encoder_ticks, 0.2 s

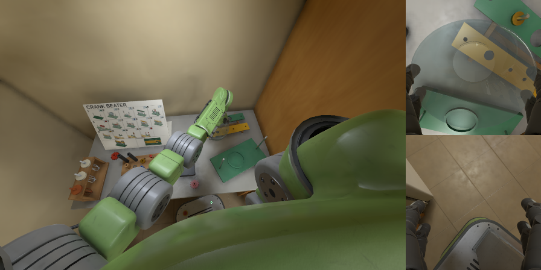R joints 0 -13 -13 20 133 27 82, -171 -260 565, -40 -25 -88, -64 76 8, 126, tips 18 -74 147, 18 74 147, -18 74 147, -18 -74 147. L joints -49 56 2 31 145 108 -51, 481 -257 968, 0 1 -100, 43 -90 0, 126, tips 19 78 143, 18 -79 143, -18 -77 144, -18 79 143. Torso joints 831. Base. Head -20 60. Camera 95 -25 1660, 47 -17 -87, -34 -94 0
2050,1899,1898,2272,3565,2350,2987,126,18,-74,147,18,74,147,-18,74,147,-18,-74,147,1495,2681,2076,2397,3701,3274,1473,126,19,78,143,18,-79,143,-18,-77,144,-18,79,143,831,0,0,2048,1821,2731

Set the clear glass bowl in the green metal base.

2051,1899,1899,2272,3564,2350,2987,126,18,-74,147,18,74,147,-18,74,147,-18,-74,147,1438,2630,2116,2441,3678,3322,1497,126,19,65,148,18,-54,151,-18,-57,151,-18,55,151,831,0,0,2048,1821,2731
